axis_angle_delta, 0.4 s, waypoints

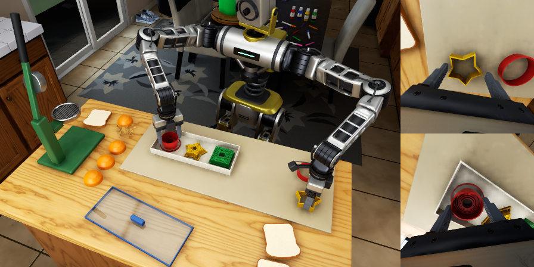R 488 -134 994, 0 0 -100, -84 54 0, 70. L 445 435 982, 0 0 -100, -99 -12 0, 86. Base. Camera 1139 438 1843, -60 -39 -69, -54 84 -1

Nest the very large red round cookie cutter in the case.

right position: -0.1 0.0 -1.8; rotation: 0.91 -0.35 -0.21 0.1; gripper: 5.9
left position: 0.0 0.0 -1.1; rotation: 0.27 -0.96 -0.12 0.1
base: 0.0 0.0 0.0
